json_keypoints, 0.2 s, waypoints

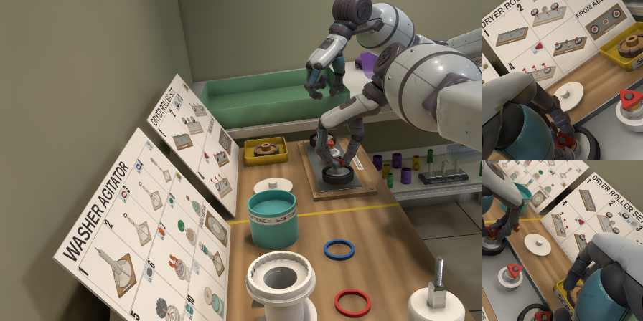R 550 -493 135, 6 1 -100, 96 29 6, 14, tips 24 34 134, 26 83 135, 9 54 93. L 618 -276 49, 8 -2 -100, -95 30 -8, 9, tips 21 -41 152, 35 -74 154, 8 -67 154. Camera 1015 590 502, -17 -90 -41, -96 24 -13
{"right": {"points": [543.3, -494.3, 254.9, 533.9, -497.9, 134.1, 566.4, -488.1, 136.1], "thumb": [24.4, 33.9, 133.5], "index": [26.0, 82.8, 135.5], "middle": [8.9, 53.8, 92.6]}, "left": {"points": [609.2, -273.0, 168.4, 604.4, -271.4, 47.6, 632.4, -280.2, 50.0], "thumb": [21.1, -40.8, 152.3], "index": [34.5, -74.3, 154.4], "middle": [8.2, -66.8, 153.5]}}

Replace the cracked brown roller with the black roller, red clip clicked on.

{"right": {"points": [544.3, -494.9, 253.9, 534.6, -498.4, 133.2, 567.3, -488.5, 135.1], "thumb": [24.5, 33.2, 133.4], "index": [25.7, 83.3, 134.8], "middle": [8.9, 53.9, 92.2]}, "left": {"points": [610.5, -273.3, 154.3, 609.2, -272.4, 33.9, 628.2, -278.5, 35.3], "thumb": [23.2, -64.9, 143.8], "index": [31.0, -58.4, 148.9], "middle": [8.3, -58.4, 150.1]}}
